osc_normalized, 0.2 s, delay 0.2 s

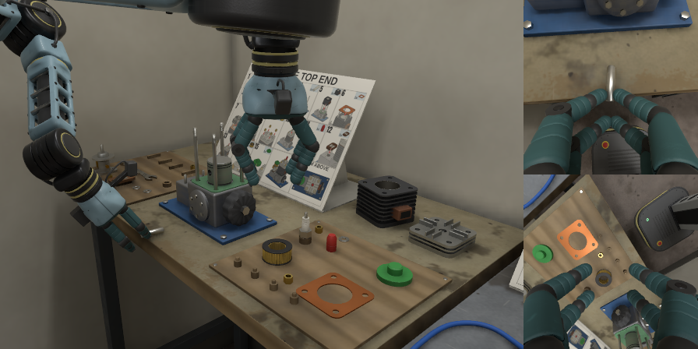R 451 -226 194, 0 1 -100, -83 56 1, 42, tips 19 -29 131, 19 29 131, -19 28 131, -19 -29 131. L 371 70 0, 54 -4 -84, -8 -100 0, 5, tips 19 10 132, 19 -12 132, -19 -6 130, -19 7 130. Base. Camera 42 -682 412, 61 71 -34, 76 -65 0

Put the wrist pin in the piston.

[0.000, 0.000, 0.000, 0.000, 0.000, 0.000, 0.25, 0.000, 0.000, 0.000, 0.000, 0.000, 0.000, 0.000, 0.000, 0.000, 0.000, 0.000, 0.000, -0.005, -0.005, 0.002, 0.001, 0.000, 0.010, 1.00, 0.000, 0.000, 0.000, 0.000, 0.000, 0.000, 0.000, 0.000, 0.000, 0.000, 0.000, 0.000, 0.000, 0.000, 0.000]
